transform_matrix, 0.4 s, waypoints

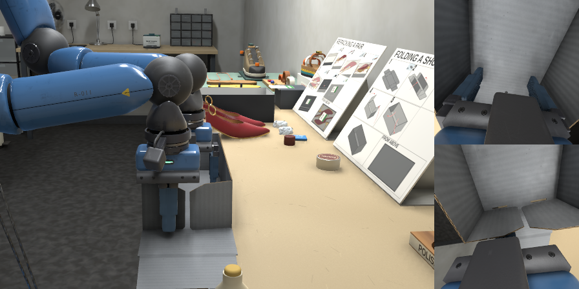R 474 -178 828, 0 0 -100, 100 0 0, 0. L 506 33 814, 0 0 -100, -100 0 0, 94. Camera 493 -896 1158, 7 96 -27, 100 -7 2
right matrix: 0.000 1.000 0.002 0.474 1.000 0.000 0.000 -0.178 0.000 0.002 -1.000 0.828; gripper: 0.000
left matrix: 0.003 -1.000 0.001 0.506 -1.000 -0.003 0.001 0.033 -0.001 -0.001 -1.000 0.814; gripper: 0.094

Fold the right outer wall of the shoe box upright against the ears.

right matrix: 0.023 0.997 0.067 0.455 1.000 -0.022 -0.009 -0.229 -0.007 0.067 -0.998 0.838
left matrix: 0.003 -1.000 0.001 0.504 -1.000 -0.003 0.002 0.034 -0.002 -0.001 -1.000 0.804
